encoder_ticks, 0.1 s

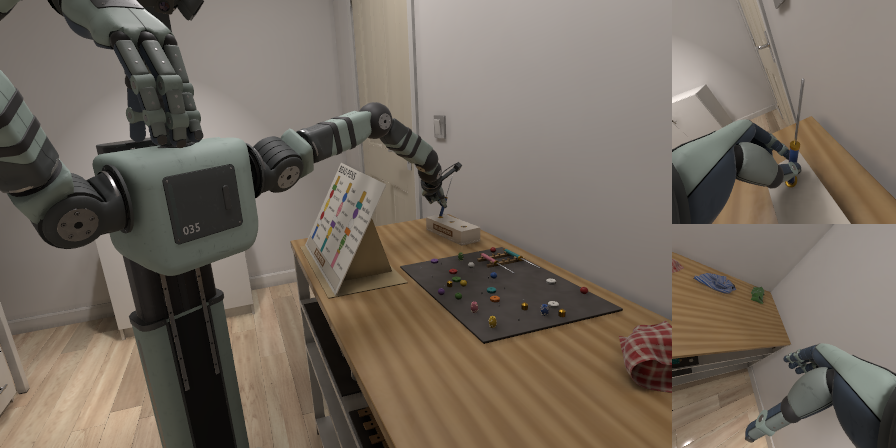R joints 158 27 53 78 75 -32 -44, 516 -220 467, 0 0 -100, 100 0 0, 81, tips 13 -10 103, 18 89 104, 3 90 105, -11 90 102. L joints 149 68 -60 61 27 -7 72, 88 867 93, 22 47 -86, 90 -44 -2, 0, tips 13 -31 104, 13 -49 105, 5 -38 53, -8 -36 47. Torso joints 730. Base. Camera 886 -377 482, -70 65 -28, 70 71 -9
3849,2352,2650,2932,2899,1689,1549,81,13,-10,103,18,89,104,3,90,105,-11,90,102,3743,2825,1370,2744,2356,1966,2870,0,13,-31,104,13,-49,105,5,-38,53,-8,-36,47,730,0,0,2048

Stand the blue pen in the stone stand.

3849,2352,2650,2932,2899,1689,1549,81,13,-10,103,18,89,104,3,90,105,-11,90,102,3741,2828,1373,2746,2356,1971,2871,0,13,-42,100,15,-38,102,5,-38,53,-8,-36,47,730,0,0,2048
